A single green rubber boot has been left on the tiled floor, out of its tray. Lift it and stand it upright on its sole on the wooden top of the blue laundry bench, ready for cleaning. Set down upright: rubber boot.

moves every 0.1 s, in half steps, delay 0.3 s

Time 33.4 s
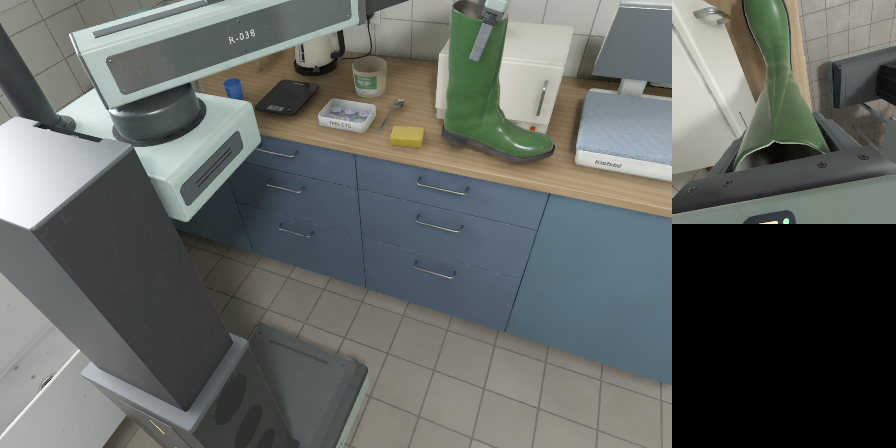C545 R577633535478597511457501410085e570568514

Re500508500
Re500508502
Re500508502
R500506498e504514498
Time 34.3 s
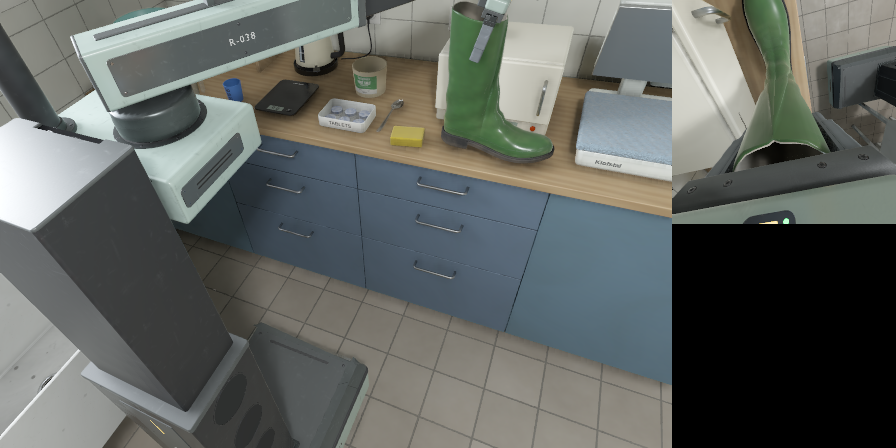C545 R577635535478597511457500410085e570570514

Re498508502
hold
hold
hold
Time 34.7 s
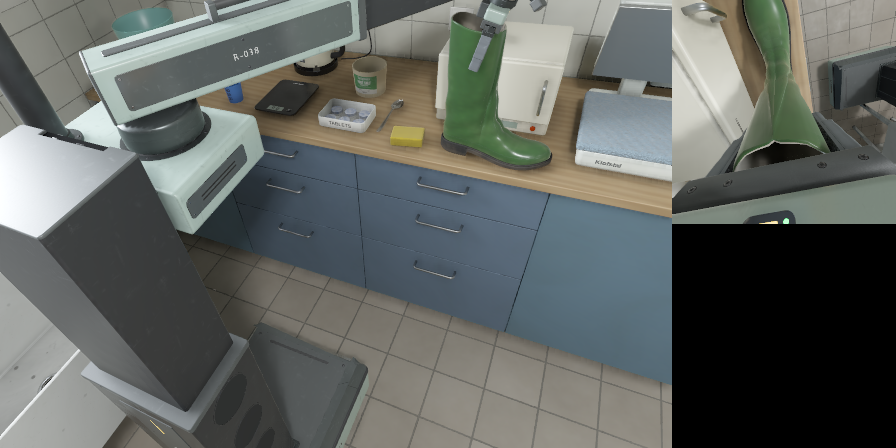C545 R577640535478597511457500410085e570575514

R498506498500500498525
hold
hold
R502502502498500500500
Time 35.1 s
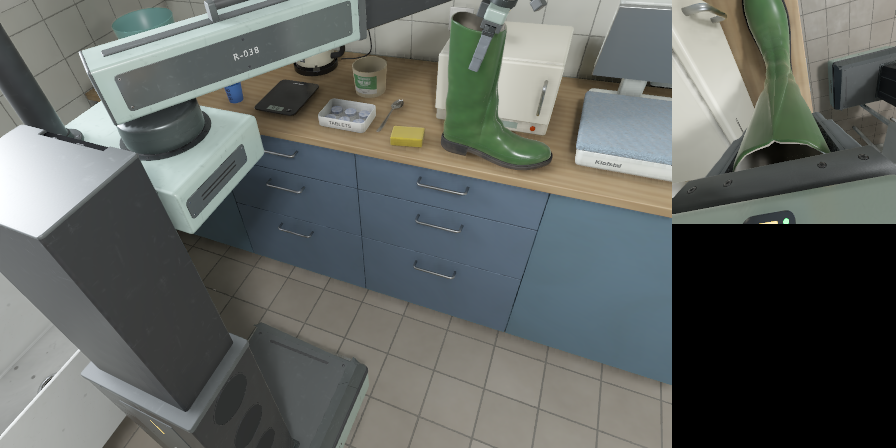C545 R577640535478597511457500410085e570575514

hold
hold
R502500498
R510500495
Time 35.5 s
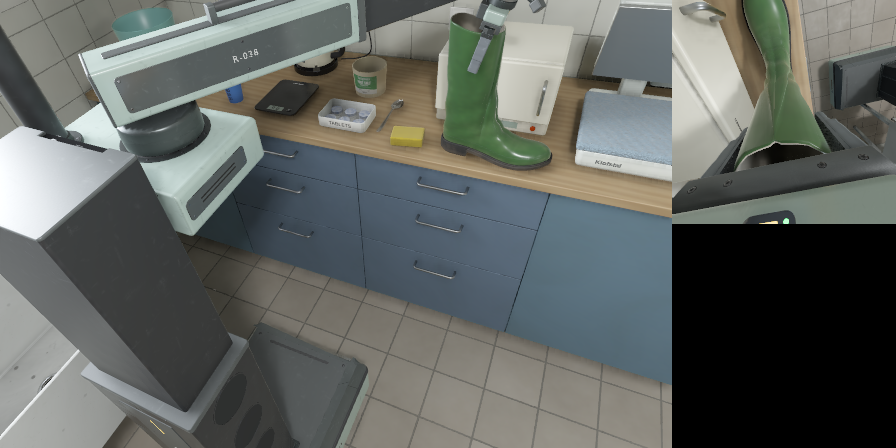C545 R577641535478597511457500410110e570576514

R521500491
R537500482
R552500473
R568500462
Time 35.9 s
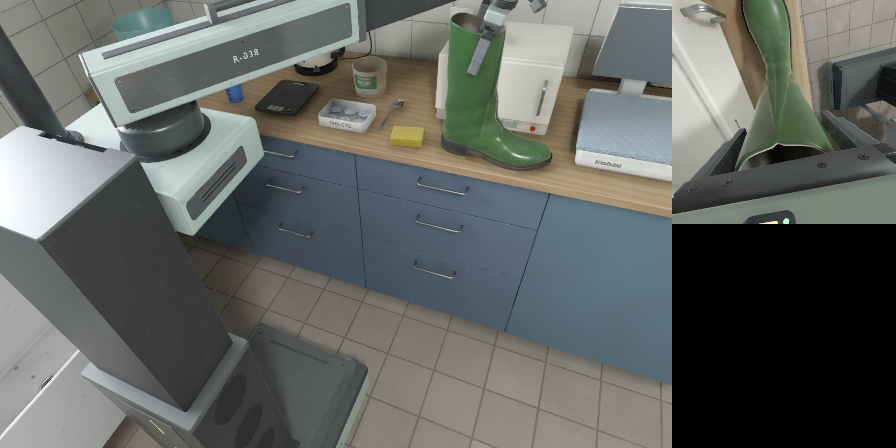C545 R578641534478597511457500410110e572576513

R575500451
R575500439
R564500432
R550500427
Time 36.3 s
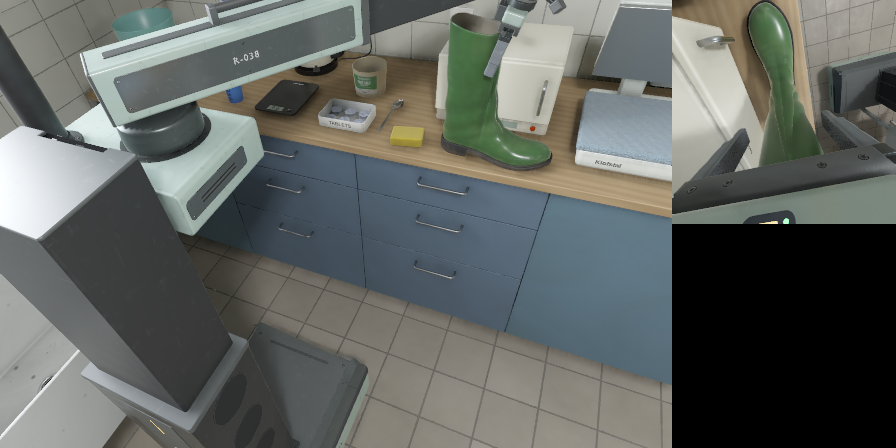C545 R588641529478597511457500410110e581576509

R536500432
R521500451
R510500471
R503500486
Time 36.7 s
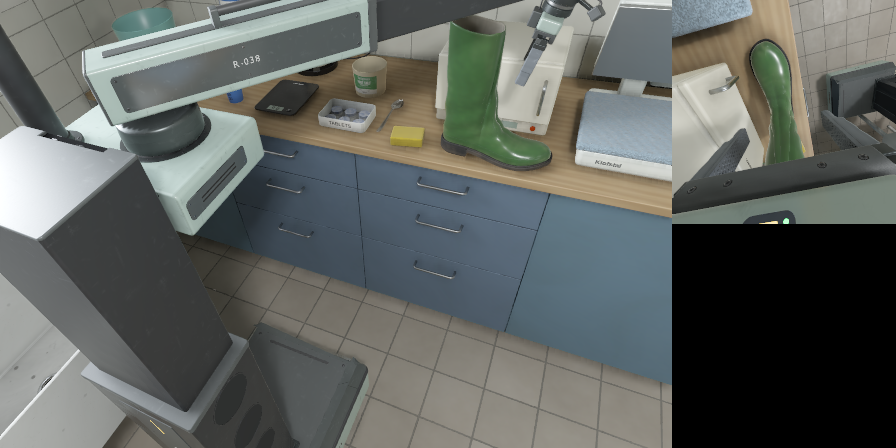C545 R603641515478597511457500410110e595576497

R502500496
hold
hold
hold
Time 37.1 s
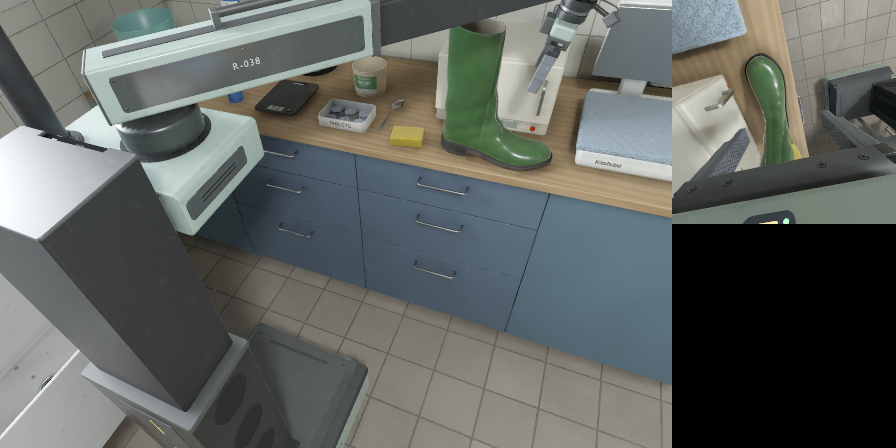C545 R606641507478597511457500410110e597576490

hold
hold
hold
hold
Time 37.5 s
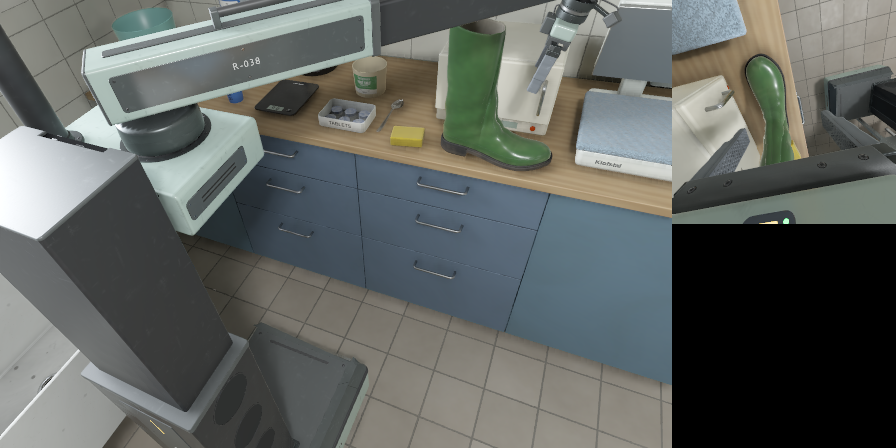C545 R606641507478597511457500410110e597576490

hold
hold
hold
hold
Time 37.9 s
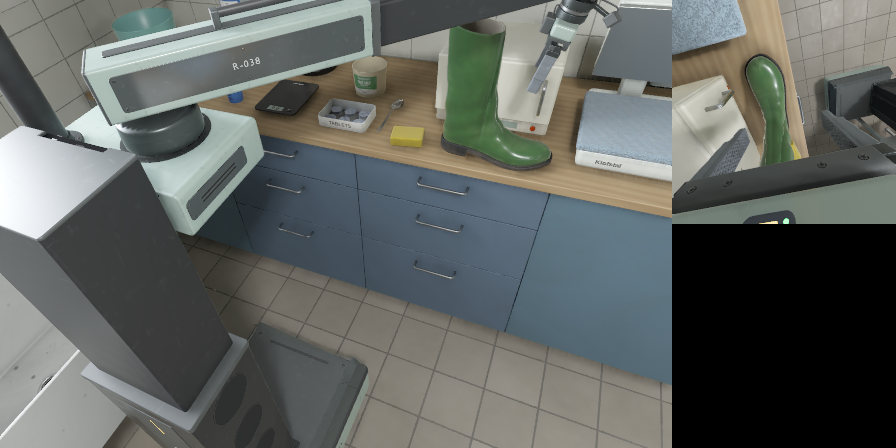C545 R606641507478597511457500410110e597576490

hold
hold
hold
hold
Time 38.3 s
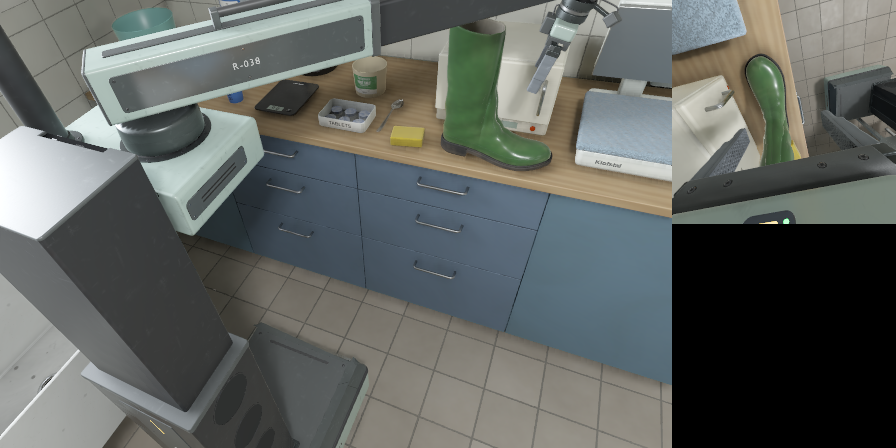C545 R606641507478597511457500410110e597576490

done
